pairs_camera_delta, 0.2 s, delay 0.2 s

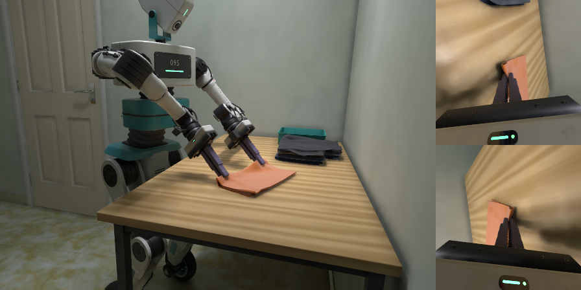R 18 100 966, 56 78 -28, -56 61 57, 5. L 164 69 1116, 56 78 -28, 56 -61 -57, 5. Base. Camera 1120, 2 -98 -22

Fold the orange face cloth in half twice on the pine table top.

R: position x=-3 y=+2 z=+1 rotation rx=-0.4 ry=+0.1 rz=-0.5 grip=+2 | L: position x=-2 y=+2 z=+2 rotation rx=-0.4 ry=+0.0 rz=-0.4 grip=-2 | base forward=+0 left=+0 turn_left=+0.0
